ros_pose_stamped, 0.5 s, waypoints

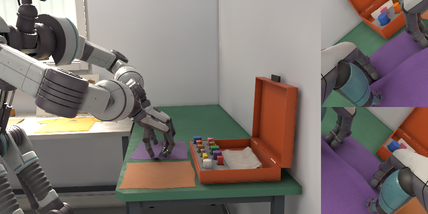R 542 211 20, 0 0 -100, 82 58 0, 30, tips 21 33 153, 30 83 154, 6 84 154. L 483 372 21, 1 0 -100, -96 -26 -1, 29, tips 22 -34 153, 30 -84 155, 6 -83 155. Camera 1138 -1027 461, -42 89 -18, 91 42 -4
right_pose: {position: {x: 0.5420, y: 0.2110, z: 0.0204}, orientation: {x: 0.460, y: 0.888, z: -0.001, w: 0.003}}
right_gripper: {position: 0.0300}
right_thumb: {thumb_x: 0.0214, thumb_y: 0.0332, thumb_z: 0.1530}
right_index: {index_x: 0.0298, index_y: 0.0833, index_z: 0.1543}
right_middle: {middle_x: 0.0059, middle_y: 0.0838, middle_z: 0.1542}
left_pose: {position: {x: 0.4828, y: 0.3718, z: 0.0207}, orientation: {x: -0.795, y: 0.607, z: -0.005, w: 0.005}}
left_gripper: {position: 0.0292}
left_thumb: {thumb_x: 0.0216, thumb_y: -0.0338, thumb_z: 0.1530}
left_index: {index_x: 0.0297, index_y: -0.0836, index_z: 0.1546}
left_middle: {middle_x: 0.0058, middle_y: -0.0834, middle_z: 0.1548}

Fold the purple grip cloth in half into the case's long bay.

right_pose: {position: {x: 0.5419, y: 0.2110, z: 0.0193}, orientation: {x: 0.460, y: 0.888, z: -0.001, w: 0.003}}
right_gripper: {position: 0.0159}
right_thumb: {thumb_x: 0.0215, thumb_y: 0.0398, thumb_z: 0.1531}
right_index: {index_x: 0.0298, index_y: 0.0762, index_z: 0.1548}
right_middle: {middle_x: 0.0059, middle_y: 0.0743, middle_z: 0.1543}
left_pose: {position: {x: 0.4823, y: 0.3716, z: 0.0190}, orientation: {x: -0.795, y: 0.607, z: -0.005, w: 0.006}}
left_gripper: {position: 0.0126}
left_thumb: {thumb_x: 0.0215, thumb_y: -0.0409, thumb_z: 0.1534}
left_index: {index_x: 0.0297, index_y: -0.0739, index_z: 0.1547}
left_middle: {middle_x: 0.0058, middle_y: -0.0720, middle_z: 0.1549}
